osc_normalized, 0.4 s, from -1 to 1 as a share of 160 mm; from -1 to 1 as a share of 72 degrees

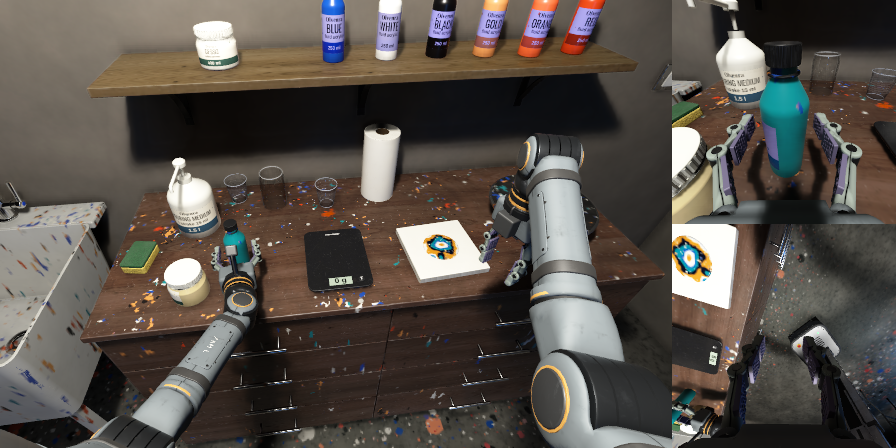R 648 -96 1125, 0 0 -100, -66 -75 0, 51. L 625 496 967, 79 59 -17, 60 -80 0, 78. Head 21 42. Camera 134 32 1622, 69 27 -67, 36 -93 0

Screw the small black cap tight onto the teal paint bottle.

[0.000, 0.000, 0.000, 0.000, 0.000, 0.000, 0.04, 0.004, 0.001, -0.003, -0.003, 0.000, 0.000, 0.28, 0.000, 0.000]
